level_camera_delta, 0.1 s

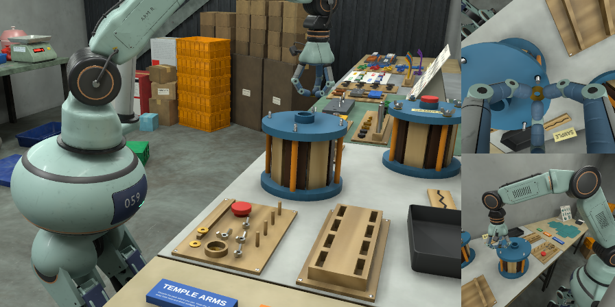R 234 286 1291, -1 100 -1, 99 1 13, 17, tips 0 -18 133, 15 8 133, -14 7 133. Base. Camera 516, 0 33 94, 100 0 0

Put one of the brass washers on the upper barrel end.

R501516499499500502485t500507496i488495492m512494491 B500500500
